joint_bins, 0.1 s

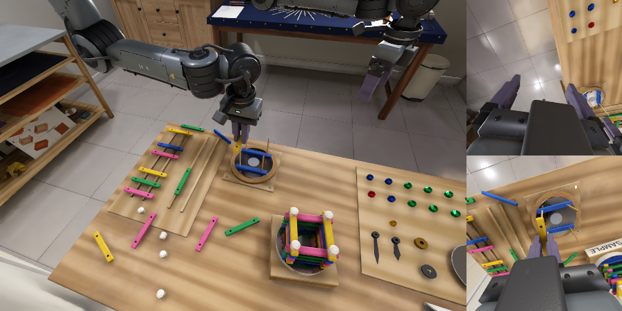R joints 4 -5 -19 88 -40 -95 -55, 402 -42 129, 0 0 -100, 91 41 0, 13. L joints 29 1 1 71 3 -100 -5, 594 270 220, 0 0 -100, 0 -100 0, 94. Torso joints 633. Base. Camera 705 -351 556, -48 44 -76, 70 71 -3

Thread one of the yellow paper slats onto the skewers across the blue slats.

128 128 127 127 129 129 129 28 128 128 128 128 128 128 128 255 128 128 128 128
